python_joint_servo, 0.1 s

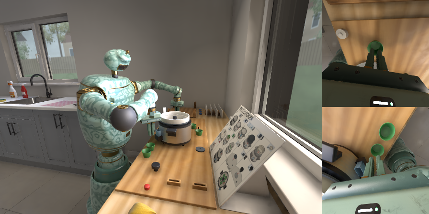R joints 95 35 -85 131 -133 117 108, 364 -109 114, 1 0 -100, -78 -62 0, 8. L joints 116 79 -115 108 118 -95 -48, 438 433 76, 0 0 -100, 97 -26 0, 9. Torso joints 252. Base. Camera 615 -840 457, -24 94 -24, 97 24 -3
right.servo_j([1.650, 0.611, -1.476, 2.290, -2.319, 2.038, 1.885])
right.gripper.move(0.008)
left.servo_j([2.025, 1.385, -2.004, 1.891, 2.058, -1.651, -0.840])
left.gripper.move(0.009)
torso.move(0.252)
base.move(0.000, 0.000, 0.000)

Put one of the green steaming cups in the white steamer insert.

right.servo_j([1.601, 0.636, -1.542, 2.310, -2.374, 1.969, 1.813])
right.gripper.move(0.009)
left.servo_j([2.025, 1.384, -2.005, 1.890, 2.057, -1.651, -0.840])
